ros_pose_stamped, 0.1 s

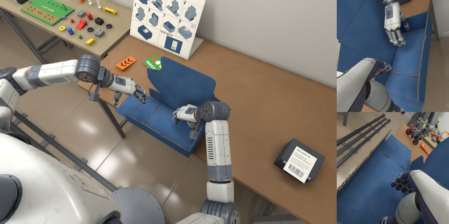R 505 -78 830, -1 -1 -100, 4 100 -1, 70, tips 15 4 124, 21 89 125, 4 89 125, -12 90 121, -28 91 108. L 443 156 912, -4 3 -100, -65 76 4, 96, tips 15 12 123, 21 -105 124, 4 -106 125, -12 -107 121, -28 -103 103. Base. Camera 177 -250 1588, 40 31 -86, 55 -83 -5
right_pose: {position: {x: 0.5052, y: -0.0779, z: 0.8301}, orientation: {x: -0.022, y: -1.000, z: 0.007, w: 0.003}}
right_gripper: {position: 0.0703}
right_thumb: {thumb_x: 0.0149, thumb_y: 0.0040, thumb_z: 0.1243}
right_index: {index_x: 0.0213, index_y: 0.0890, index_z: 0.1255}
right_middle: {middle_x: 0.0039, middle_y: 0.0894, middle_z: 0.1254}
right_ring: {ring_x: -0.0122, ring_y: 0.0901, ring_z: 0.1213}
right_little: {little_x: -0.0278, little_y: 0.0915, little_z: 0.1084}
left_pose: {position: {x: 0.4432, y: 0.1564, z: 0.9124}, orientation: {x: 0.346, y: -0.938, z: -0.019, w: 0.012}}
left_gripper: {position: 0.0960}
left_thumb: {thumb_x: 0.0151, thumb_y: 0.0123, thumb_z: 0.1230}
left_index: {index_x: 0.0210, index_y: -0.1050, index_z: 0.1245}
left_middle: {middle_x: 0.0038, middle_y: -0.1062, middle_z: 0.1254}
left_ring: {ring_x: -0.0121, ring_y: -0.1066, ring_z: 0.1214}
left_little: {little_x: -0.0276, little_y: -0.1030, little_z: 0.1030}
base: {forward: 0.0000, left: 0.0000, turn_left: 0.000}

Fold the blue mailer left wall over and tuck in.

right_pose: {position: {x: 0.5052, y: -0.0790, z: 0.7976}, orientation: {x: -0.021, y: -1.000, z: 0.006, w: 0.001}}
right_thumb: {thumb_x: 0.0147, thumb_y: 0.0041, thumb_z: 0.1243}
right_index: {index_x: 0.0213, index_y: 0.0892, index_z: 0.1257}
right_middle: {middle_x: 0.0039, middle_y: 0.0890, middle_z: 0.1256}
right_ring: {ring_x: -0.0121, ring_y: 0.0894, ring_z: 0.1218}
right_little: {little_x: -0.0286, little_y: 0.0910, little_z: 0.1089}
left_pose: {position: {x: 0.4755, y: 0.1931, z: 0.9017}, orientation: {x: 0.258, y: -0.966, z: -0.002, w: 0.017}}
left_thumb: {thumb_x: 0.0152, thumb_y: 0.0119, thumb_z: 0.1230}
left_index: {index_x: 0.0210, index_y: -0.1060, index_z: 0.1244}
left_middle: {middle_x: 0.0041, middle_y: -0.1062, middle_z: 0.1253}
left_ring: {ring_x: -0.0121, ring_y: -0.1063, ring_z: 0.1217}
left_little: {little_x: -0.0282, little_y: -0.1045, little_z: 0.1022}
base: {forward: 0.0000, left: -0.0001, turn_left: 0.000}
